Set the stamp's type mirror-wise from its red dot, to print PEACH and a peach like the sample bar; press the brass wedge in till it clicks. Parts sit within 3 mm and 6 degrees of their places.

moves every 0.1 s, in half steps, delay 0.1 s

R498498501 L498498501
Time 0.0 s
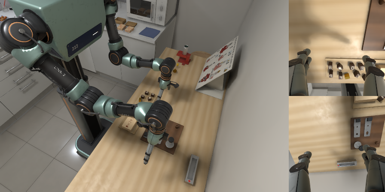C549 R518669329500600500548500588126t500425646i512574647m488574647e450636363 L539699427500600500452500412126t500575645i512426647m488426647e469653465

B500499502
B499498508
B497495515
B495493523
B494490531
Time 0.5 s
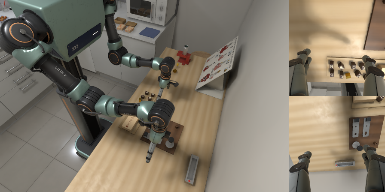C549 R521669331500600500545500589126t500425646i512574647m488574647e451636363 L538700430500600500455500411126t500575645i512426647m488426647e468653466

B492488539
B491486547
B490484552
B489481559
B488480564
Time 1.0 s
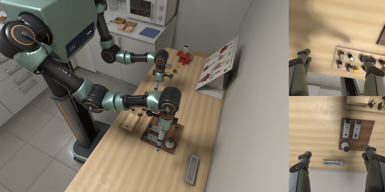C549 R530669346500600500530500595126t500425646i512574647m488574647e456636366 L531699446500600500470500405126t500575645i512426647m488426647e457653470

B488478571
B487477573
B486476576
B485474581
B485473584
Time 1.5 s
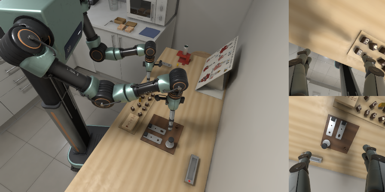C549 R540669372500600500504500600126t500425646i512574647m488574647e463636372 L515699469500600500496500400126t500575645i512426647m488426647e438653473

B485473586
B485473587
B485473586
B485472586
B485473586
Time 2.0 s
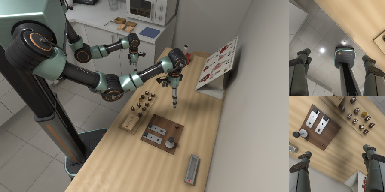C549 R542669405500600500473500596126t500425646i512574647m488574647e470635381 L489699490500600500527500404126t500575645i512426647m488426647e415653469

B485474583
B486475581
B486476576
R497498499 B487477572
B488478568
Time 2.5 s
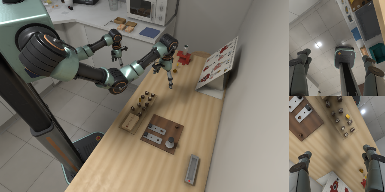C549 R535669435500600500446500584126t500425646i512574647m488574647e473635392 L459699501500600500554500416126t500575645i512426647m488426647e394653460

B489481561
B490483555
B490484551
B492486544
B493489536
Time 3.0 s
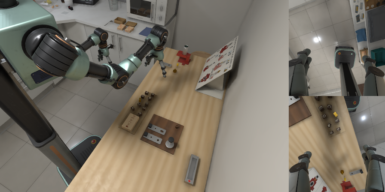C549 R525669455500600500430500571126t500425646i512574647m488574647e473636399 L437699503500600500570500429126t500575645i512426647m488426647e382653449

B495492529
B496494521
B498496512
hold
hold
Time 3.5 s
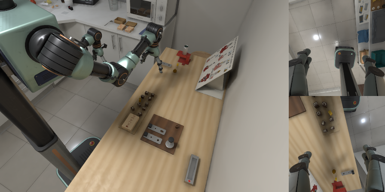C549 R520669462500600500424500565126t500425646i512574647m488574647e473636403 L429699503500600500576500435126t500575645i512426647m488426647e377653443

R499500496t500501500i500499500m500499500
R496514489500502500500t500509500i500491500m500491500
R491534478500504500500t500512500i500488500m500488500
R487560462500506500500t500511500i500489500m500489500
R485578452502508499500t500508499i500490499m500490499
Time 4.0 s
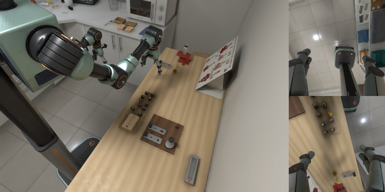C549 R520674459500600500426500567111t500435646i512563647m488563647e472638401 L429699503500600500576500435126t500575645i512426647m488426647e377653443

R485586448502510499500t500506500i500489500m500489500
R485578452500510500500t500506500i500489500m500489500
R485566458500508500500t500506500i500488500m500488500
R490550470500506500500t500507500i500489500m500489500
R492536480t500508500i500489500m500489500
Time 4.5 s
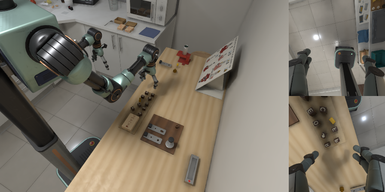C549 R516694447500600500431500572085t500445646i512547647m488547647e466647388 L429699503500600500576500435126t500575645i512426647m488426647e377653443

R495522487500502500500t500509500i500488500m500488500
R497510493t500509500i500488500m500488500
R499504496t500509500i500488500m500488500
R499502498t500508500i500488500m500488500
Rt500511500i500489500m500489500
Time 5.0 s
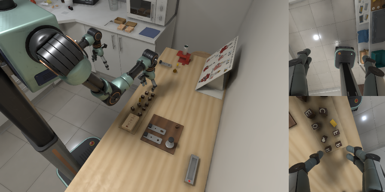C549 R516699445500600500432500573055t500458646i512530647m488530647e464649385 L429699503500600500576500435126t500575645i512426647m488426647e377653443

Rt500512500i500494500m500494500
Rt500512500i500496500m500496500
Rt500512500
Rt500507498i500493498m500493498
Rt500503500i500499500m500499500
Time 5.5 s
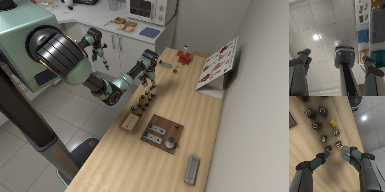C549 R516699445500600500432500573029t500475646i512521647m488521647e465649385 L429699503500600500576500435126t500575645i512426647m488426647e377653443

Rt500502500
R497498499
hold
R497496499
hold
R497498499
hold
R496508500
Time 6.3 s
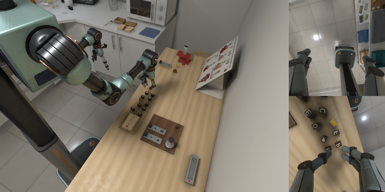C549 R516699445500600500432500573025t500478646i512520647m488520647e464649385 L429699503500600500576500435126t500575645i512426647m488426647e377653443

R495522504
R495536509
R496542510500498500500
R496540506
R497534503
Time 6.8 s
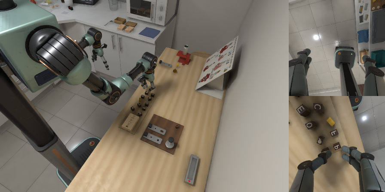C549 R515706447499600500432500573025t500478646i512520647m488520647e464649386 L429699503500600500576500435126t500575645i512426647m488426647e377653443

R498528501
R499518498
R499510498t500505500i500495500m500495500
R499504498
Rt500505500i500494500m500494500
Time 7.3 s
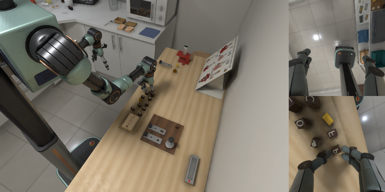C549 R515713447500600500431500573023t500479646i512519647m488519647e464648386 L429699503500600500576500435126t500575645i512426647m488426647e377653443

R499498498t500501500i500499500m500498500
Rt500504498i500496498m500497498
Rt500508497i500493497m500495498
Rt500511495i500491496m500494497
R497486499t500509496
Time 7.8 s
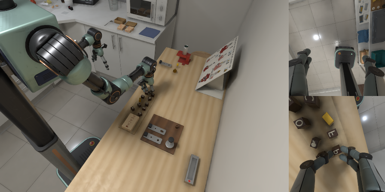C549 R515713447500600500431500573014t500483645i512517647m488513645e464648386 L429699503500600500576500435126t500575645i512426647m488426647e377653443

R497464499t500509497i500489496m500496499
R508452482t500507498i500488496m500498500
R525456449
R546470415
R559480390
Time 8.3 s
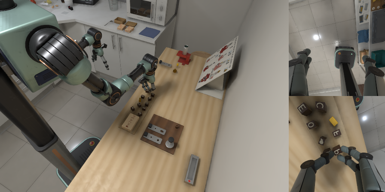C549 R517705443500600500431500573010t500485644i512518647m488507644e465649383 L429700503500600500576500435126t500575645i512426647m488426647e377653443

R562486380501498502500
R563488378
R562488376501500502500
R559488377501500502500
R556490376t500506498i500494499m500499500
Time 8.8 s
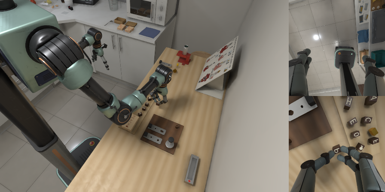C549 R534701413499600501431499572004t500488643i512512645m488507644e480648355 L429699503500600500576500435126t500575645i512426647m488426647e377653443

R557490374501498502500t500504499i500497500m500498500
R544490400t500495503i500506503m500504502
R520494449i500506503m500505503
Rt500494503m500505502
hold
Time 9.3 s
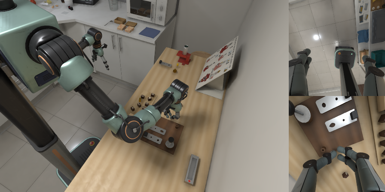C549 R547700387497600501430497572003t500489644i512510646m488509646e490636331 L429699502500600500576500435126t500575645i512426647m488426647e377653443

R496496501
Rt500499500i500501500m500501500
R503500507501508493500t500491500i500509500m500509500
R512502523503520481500t500491500m500509500
R522504543509532468500
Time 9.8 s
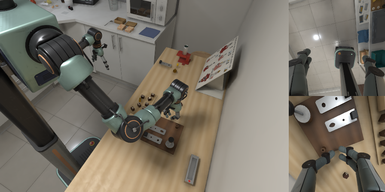C549 R547700388499600501432498573011t500485645i512514647m488513646e490637331 L429699503500600500576500435126t500575645i512426647m488426647e377653443

R528506558513544458500
R533506566518550454500
R533506566523550454500
R536508568528548452500
R535510566533546452500
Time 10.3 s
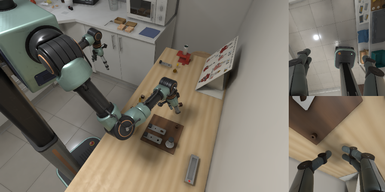C549 R556702402535593508465505594025t500478645i512521647m488521646e481645340 L429699503500600500576500435126t500575645i512426647m488426647e377653443

R534510564533542454500
R531508556534536461500
R526506548532528466500
R520504539526522472500
R514502529520516479500
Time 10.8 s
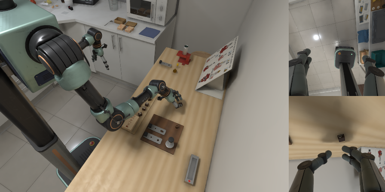C549 R566704418569571513498483599025t500478645i512521647m488521646e470652354 L429699503500600500576500435126t500575645i512426647m488426647e377653443

R507502517514510486500
R504500509508504493500
hold
hold
R497500497504502499500
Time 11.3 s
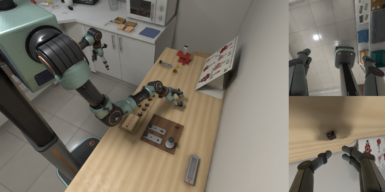C549 R568705423577562514504473596025t500478645i512521647m488521646e468653359 L429699503500600500576500435126t500575645i512426647m488426647e377653443

R497498499516514502500
R497498499530524505500
R498496501539530506500
R497498499542532507500
R498498501542534509500
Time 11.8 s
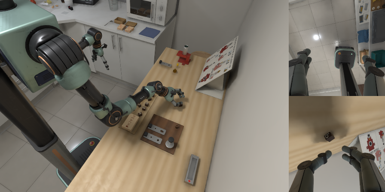C549 R568705423578561514518456588025t500478645i512521647m488521646e468653359 L429699503500600500576500435126t500575645i512426647m488426647e377653443

R497498499542534509500
R497498499542534507500
R497498499542532507500
R496498501542532507500
R497498499543534506500
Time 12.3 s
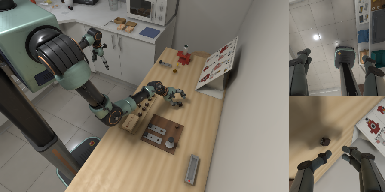C549 R568705423577562514545430556025t500478645i512521647m488521646e468653359 L429699503500600500576500435126t500575645i512426647m488426647e377653443

R497498499542534507500
R498498501542534507500
R498498501542532507500
R497498499542532507500
R497498499542532507500
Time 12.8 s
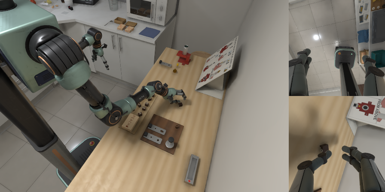C549 R568705423578561514561421510025t500478645i512521647m488521646e468653359 L429699503500600500576500435126t500575645i512426647m488426647e377653443

R498498501542534507500
R498500501542534507500
R498500501542532507500
R497500499544534508500
R497500499544534508500
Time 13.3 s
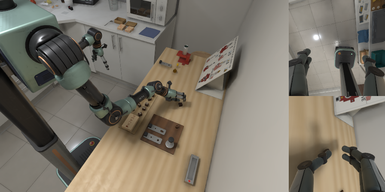C549 R568706423578561514562431462025t500478645i512521647m488521646e468653360 L429699503500600500576500435126t500575645i512426647m488426647e377653443

R497500499542534507500
R497502499542534507500
R498502501542532507500
R498506501542530507500
R497518499532524504500
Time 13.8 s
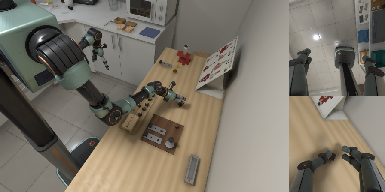C549 R568706423578562514548457423025t500478645i512521647m488521646e468653360 L429699503500600500576500435126t500575645i512426647m488426647e377653443

R497532499519516503500
R497536499
R498532501
R497522499500500500500
R497514499t500504500i500496500m500496500
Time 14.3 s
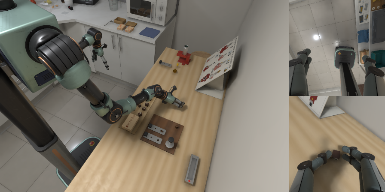C549 R568714424578561514538472412025t500478645i512521647m488521646e468653363 L429699503500600500576500435126t500575645i512426647m488426647e377653443

R497506499t500505500i500495500m500495500
Ri500495500
R497498499t500505500i500495500m500495500
Rt500502499i500499499m500498499
Rt500505498i500497498m500495498
